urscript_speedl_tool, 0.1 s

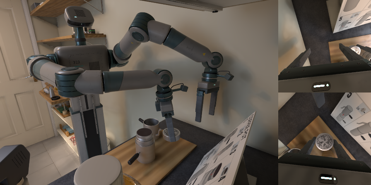R 126 399 613, 17 99 -1, -10 1 -99, 76. L 298 353 678, -7 99 -11, -73 -13 -67, 128. Camera 509, -2 31 95, 100 5 0

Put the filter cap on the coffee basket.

speedl(in_tool([-0.113, 0.040, -0.176, 0.02, 0.00, -0.12]), a=5) # right
rq_move(123) # right
speedl(in_tool([0.000, 0.000, 0.000, 0.00, 0.00, 0.00]), a=5) # left
rq_move(0) # left
